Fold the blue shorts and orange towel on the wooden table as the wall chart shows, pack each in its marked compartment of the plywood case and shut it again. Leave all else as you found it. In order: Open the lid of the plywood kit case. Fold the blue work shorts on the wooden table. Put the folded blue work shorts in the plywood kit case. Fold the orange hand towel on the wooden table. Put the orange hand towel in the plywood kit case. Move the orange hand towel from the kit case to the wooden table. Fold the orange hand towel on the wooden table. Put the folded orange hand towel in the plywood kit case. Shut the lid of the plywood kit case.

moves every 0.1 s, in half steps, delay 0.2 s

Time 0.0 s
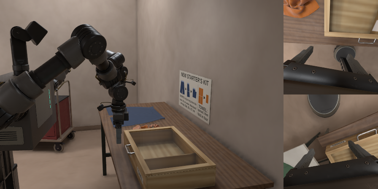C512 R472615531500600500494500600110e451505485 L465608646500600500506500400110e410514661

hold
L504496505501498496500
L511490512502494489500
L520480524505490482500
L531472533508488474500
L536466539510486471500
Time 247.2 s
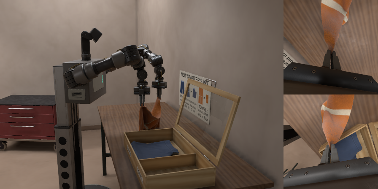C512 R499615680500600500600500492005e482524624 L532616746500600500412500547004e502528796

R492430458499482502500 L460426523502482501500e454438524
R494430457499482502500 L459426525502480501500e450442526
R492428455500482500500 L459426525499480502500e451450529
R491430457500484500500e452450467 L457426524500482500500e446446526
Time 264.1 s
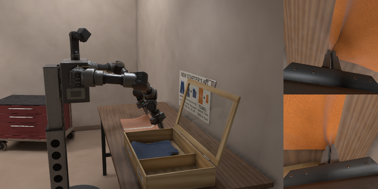C512 R538670699538592509574464556005e496567646 L512670808538592509411539479004e446567831

hold
L500498500
L500498500501500498500
hold
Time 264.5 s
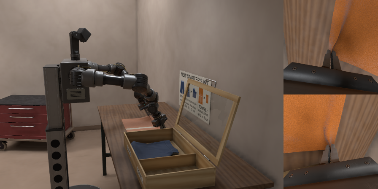C512 R542673700541591510573461556005e495571648 L516673808540591510412542479004e447571829

hold
R496490499501500498500 L497490498499500497500
R491478499501500496500 L489478498501500496500
R483462496503500492500 L482462497501500491500
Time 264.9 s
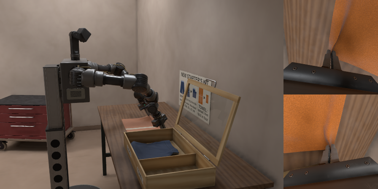C512 R541673700541591510573461556005e495571647 L515673808541591510412542479004e446571830

R479452495503500492500 L478454497501500491500e482466526
R476450493501500491500 L476450496501500491500
R473452493501500491500 L475452495504500491500
R468460493502500489500 L467458494502500489500
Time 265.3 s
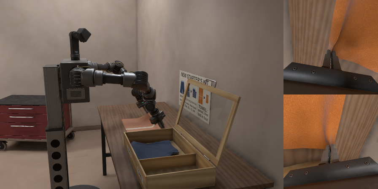C512 R538664699546588511571456555005e496565643 L512664807546588511414547480004e443565835

R461466493504500488500 L461466493502500489500
R455474491504500488500 L454474493504500488500
R454476490504500488500 L452478489504500488500
R452480489502500487500 L452480489504500488500e481494521
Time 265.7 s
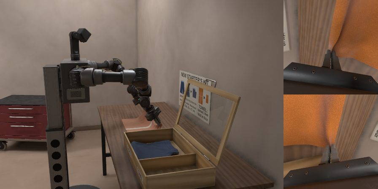C512 R531657698552585513568450555005e496561639 L505657806552585512418553481004e439562839

R450484488502500487500 L454482490504500488500e483494517
R452492489502500489500 L451492490502500487500e475510522
R452502489502500489500 L450502492501500488500e467530526
R452514489502500489500 L451514493502498489500e472544522
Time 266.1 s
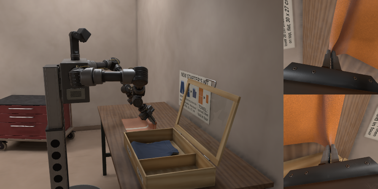C512 R522653695559580515563444554005e496559638 L496653804559580514422560482004e434561843

R452520489501500488500 L452520491502500489500
R454524490501502488500e502544536 L455524488502500489500
R455526488502502489500e500546542 L454526490502500489500
R456526489502500489500 L454526490502500489500
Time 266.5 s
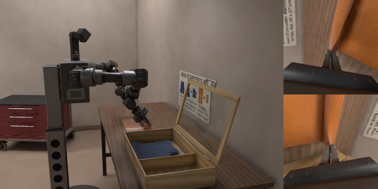C512 R511657693565574516558438553005e496564642 L485657802565574515428567482004e427570848

R458530490501500491500e493538573 L455530491501500491500e446562526
R461534493e491530584 L460534492e440566524
R464540492e487528586 L464538492e444572515
R467544492e483532581 L468540493e451574505
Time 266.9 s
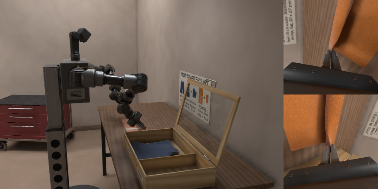C512 R503662691568571517555434552005e495571650 L477662800568571516431570483004e421577851

R470544491e479536576 L472538495e462572495
R474536492e479530566 L478532497e474562489
R480528494e481524552 L487524498e484546489
Re488512531 L494512501e493526493
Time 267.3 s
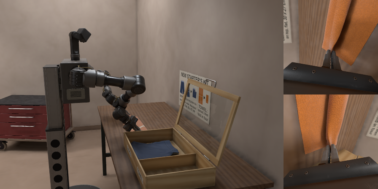C512 R496670690569571517555434552005e492577666 L469671799568571516431570483004e411591852

R497506498 L500504500501500498500e498512496
hold
hold
L500500500
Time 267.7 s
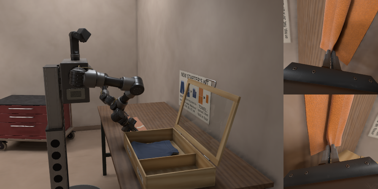C512 R494673689569571517555434551005e489580673 L468673799569571516431571483004e409597851

hold
hold
hold
hold
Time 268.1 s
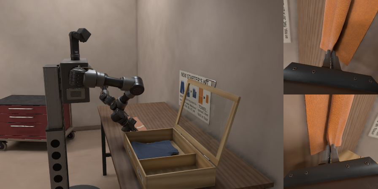C512 R494673689569571516555434552005e489580673 L468673799569571516431571483004e409598851

hold
R501500498
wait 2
R499504497499500504510 L498504499499500504510
R495508497498500506517 L494506498499500509518
R492508497499500509500 L492506497499500509500
R488506499498500511500e512492462 L489506498499500509500
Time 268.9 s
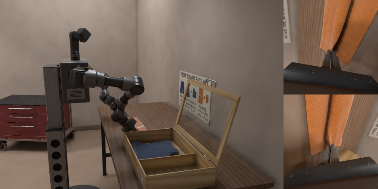C512 R494673689568571516556435552005e490579672 L468673798568571516431570483004e409597851

R493502500499500509500e514492456 L491504499497500508500
R491500499500500507500e512498462 L491500499497500508500
R487498498499500509500e507498468 L486500493496500509500
R479498495496500512500e509498465 L478500492495500514500
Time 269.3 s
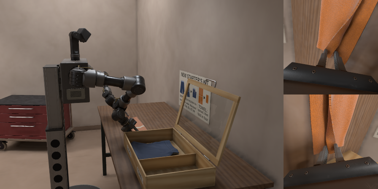C512 R493675688563576515560440553022e493577663 L466674798564576515426565482022e409593853

R473498493495500518500e510496454 L473498493496500519500
R470496494495500521508e510496444 L471496497497500522508
R467492492496500527500e507484444 L466494496495500528500
R461488490493500532500e510474451 L460490494494500533500
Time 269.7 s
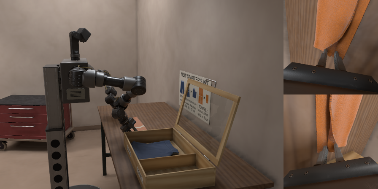C512 R489674688557581513564446554022e494577658 L463674796558581512422559481022e413590852

R458476490493498534500e507456459 L457478495495500535500
R460462492493498534500e505444465 L457464495494498537500
R463444497493500534500e507432468 L463448494494498537500
R469432503491500535500e502426477 L472434495494500537500
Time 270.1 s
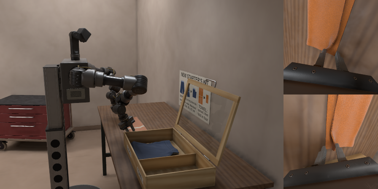C512 R482672686540591509574462556030e495572648 L456671795541591509412542479030e424582848

R482422509491500535500e499414477 L483424496492500536500
R490418515492500536500 L491418499492500536500
R495436511493502527500 L494436501492500529500e506416495
R498462506497500515500 L498462499496502517500e506442495
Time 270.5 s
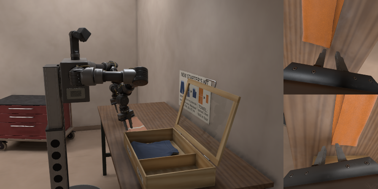C512 R476659686518598504580483558030e496557643 L450659794518598504405519477030e429566847

hold
L499500497
hold
hold
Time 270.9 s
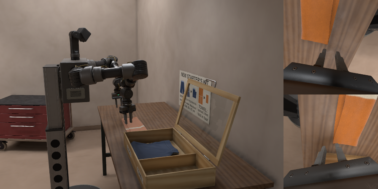C512 R475650687505600502581495558030e495549640 L449650795505600501403505477030e430556846

hold
hold
R500500500
hold
hold
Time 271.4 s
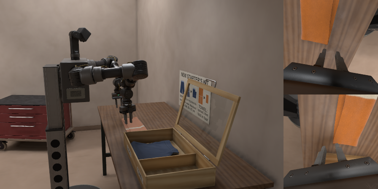C512 R475651687505600502581495558030e495549640 L449650795505600501403505477030e430556846

R500500510500508500503 L495498504
R502502518500518500509 L492496509
R505504528500528500500 L486494517499500502500
R507506536500534500510 L482494522
R507506539501538503500 L480492522501500503500
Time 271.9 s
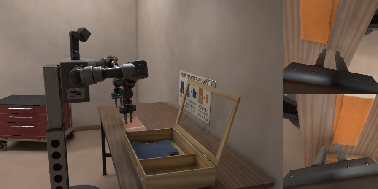C512 R475651689505600501584495554036e495550642 L449650795505600501403505477030e429556847

R506506541502540501506 L480492522501500503500
R507506539502540501500 L480492522499500504500
R507508539502540501505 L478494521
R508508542502540501500 L477492523499500504500
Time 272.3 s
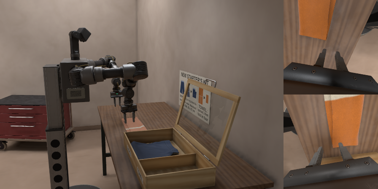C512 R477652697504600500595496531052e495551649 L445649800504600501403504477030e424555851

R508508542500540500506 L480492522
R508506542500540500500 L484494520
R507506539502540501506 L488496514499500502500
R506506541502540501500e496510531 L493498507
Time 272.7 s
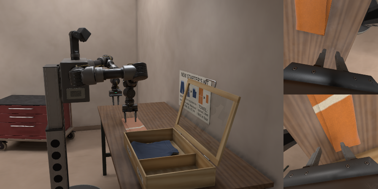C512 R478654705504600500600496503063e495554656 L441647804501600500403501477030e417554854

R507508539502540501506e494506533
R508506542502540501500
R509506540502540501506
R507508539500540500500
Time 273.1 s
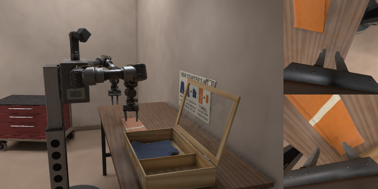C512 R479655713503600500597497475075e494556663 L439647806500600500403500477030e414555856

R507508539500540500506
R506506541502538501500
R508506542502538501506
R508506542502540501500
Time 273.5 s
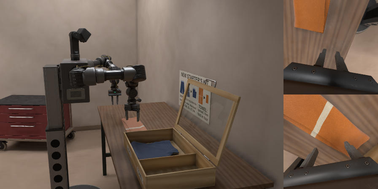C512 R481656721502600499586498449087e493559669 L439647806500600500403500477030e414555856

R506508541500540500506
R507508539500540500500
R506510541502540501504
R507516539502540501500
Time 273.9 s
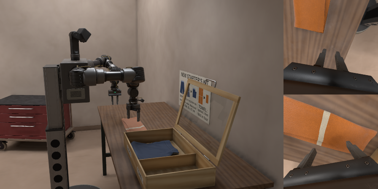C512 R483658730501600499567499425099e490563677 L439647806500600500403500477030e414555856

R507524539501538498500
R507534539501540498500
R505540538500538500500
R506538531500532500500
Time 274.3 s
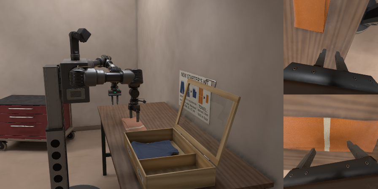C512 R484661737500600500546500411103e488567682 L439647806500600500403500477030e414555856

R504530522501522498500
R502518511501512498500
hold
hold
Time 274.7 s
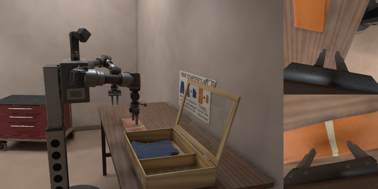C512 R485668744500600500525500403103e484574689 L439647806500600500403500477030e414555856

hold
R502520501
R502538504
R501546503
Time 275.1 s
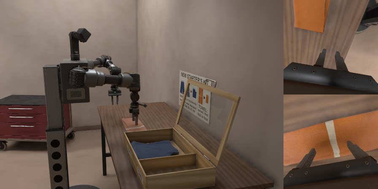C512 R485669744500600500524500403103e483575689 L439647806500600500403500477030e414555856

R502534501
R500526500
R498518499
R498512499
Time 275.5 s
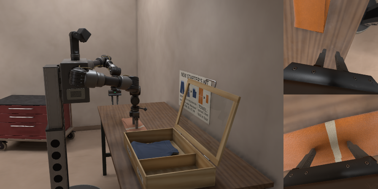C512 R485677745500600500524500403103e481580691 L439647806500600500403500477030e414555856

R500508500
R500508500
hold
hold
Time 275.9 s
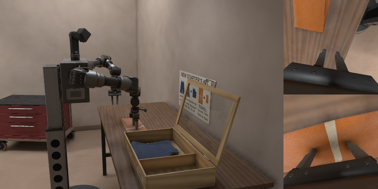C512 R485679745500600500524500403102e481582691 L439647806500600500403500477030e414554856

R498504499500502500490
R498504499500502500490
R500504500500500500490
R500506500
hold
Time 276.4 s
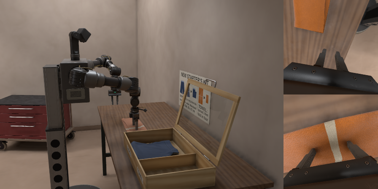C512 R485679745501600500523500403102e481582691 L439647806500600500403500477030e414555856

R499506497499500502490
hold
R501506498500500500497
hold
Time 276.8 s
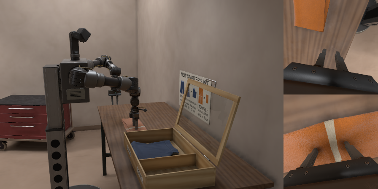C512 R485679745500600500523500403087e481582691 L439647806500600500403500477030e414555856

R501504498500500500490
R500504500500500500490
R500504500
hold
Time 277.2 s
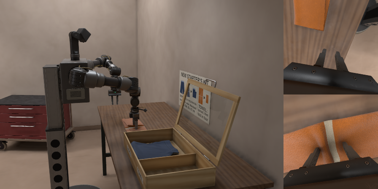C512 R485679745500600500524500403075e481582691 L439647806500600500403500477030e414555856

hold
R498504499500500500490
R498506499499500502490
R500506500499500502503
hold
